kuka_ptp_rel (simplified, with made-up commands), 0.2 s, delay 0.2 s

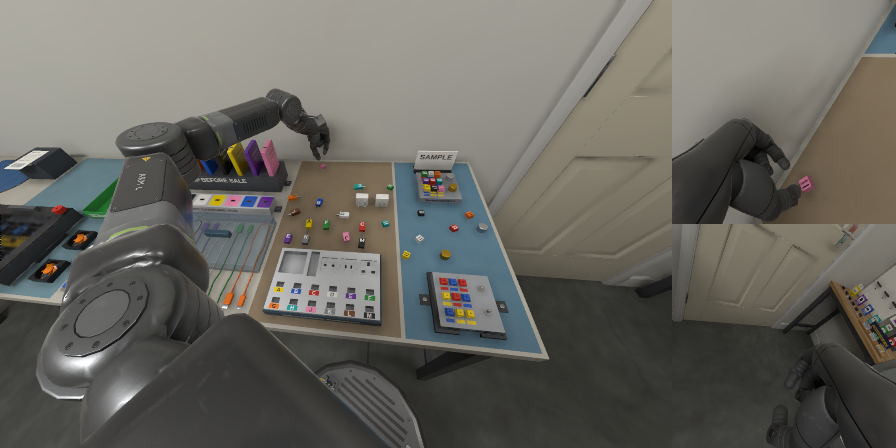R joints 102 107 -88 128 71 -66 37, 360 -457 123, 0 0 -100, 98 -20 0, 10, tips 18 29 107, 18 65 108, 7 43 74, -10 40 66, -21 39 59. L joints 94 67 -94 69 87 -47 7, 597 516 57, 0 0 -100, -100 -5 0, 10, tips 15 -29 124, 15 -64 125, 6 -44 75, -10 -40 66, -21 -39 60. Torso joints 217. Base. Head 37 46. Camera 112 49 498, 47 42 -78, 60 -80 -7

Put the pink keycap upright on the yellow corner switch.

R: GRIP(10.7)
L: PTP_REL {A1 -1.44, A2 -0.37, A3 -0.01, A4 -0.53, A5 0.03, A6 1.45, A7 -0.07}
L: GRIP(10.3)
